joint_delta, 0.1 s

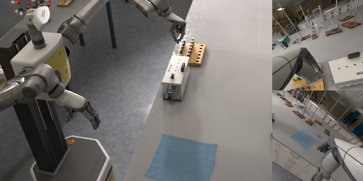R joints 99 107 -72 90 -76 79 -172, 520 -498 303, 0 0 -100, 100 0 0, 104, tips 9 -10 133, 25 112 135, 7 113 135, -11 113 131. L joints 118 75 -112 99 93 -52 66, 726 328 205, -1 -20 -98, -97 -24 6, 1, tips 17 -38 134, 17 -62 135, 7 -48 68, -11 -47 60. Torso joints 642. Base. Camera 1077 -1347 1184, -28 74 -61, 95 28 -9

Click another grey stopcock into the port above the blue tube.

R500500500500499501500500 L470539486501486533455499t502488496i502511496m500500499r500500500 B500500500
